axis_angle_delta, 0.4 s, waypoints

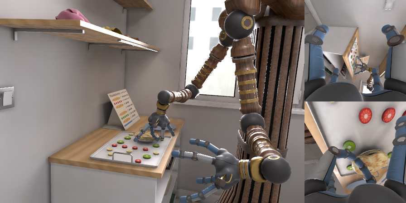R 480 -40 47, 19 -20 -96, 66 -69 28, 1, tips 0 -10 163, 138 0 165, 0 10 163, -138 0 164. L 239 561 142, 92 -31 -25, 39 62 67, 195, tips 0 110 179, 110 0 179, 0 -110 179, -110 0 179. Base. Camera 213 1417 512, 20 -97 -16, -98 -21 5

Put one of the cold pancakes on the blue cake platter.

right position: 0.6 -0.5 0.2; rotation: -0.71 -0.70 -0.01 4.1; gripper: 1.6; thumb: 0.0 -0.9 0.0; index: 0.8 0.0 -0.6; middle: 0.0 0.9 -0.1; ring: -0.7 0.0 -0.7
left position: 0.0 0.0 0.0; rotation: 0.16 -0.99 -0.05 0.1; middle: 0.0 0.0 0.0
base: 0.0 0.0 0.0
